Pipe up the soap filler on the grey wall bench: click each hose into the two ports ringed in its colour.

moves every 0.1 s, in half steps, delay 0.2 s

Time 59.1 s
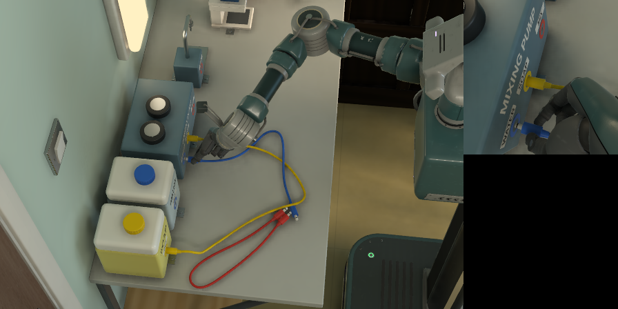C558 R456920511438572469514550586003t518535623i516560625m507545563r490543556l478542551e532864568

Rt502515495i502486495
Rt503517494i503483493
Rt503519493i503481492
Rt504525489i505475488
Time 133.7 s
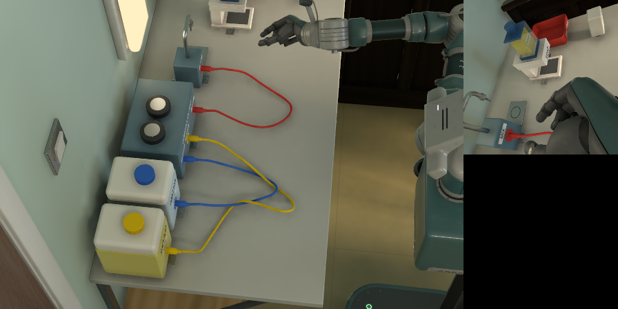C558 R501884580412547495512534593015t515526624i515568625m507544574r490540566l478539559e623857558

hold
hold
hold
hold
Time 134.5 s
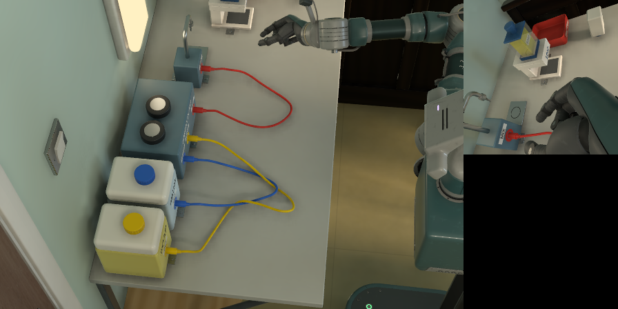C558 R501884580412547495512534593015t515526624i515568625m507544574r490540566l478539559e623857558

done
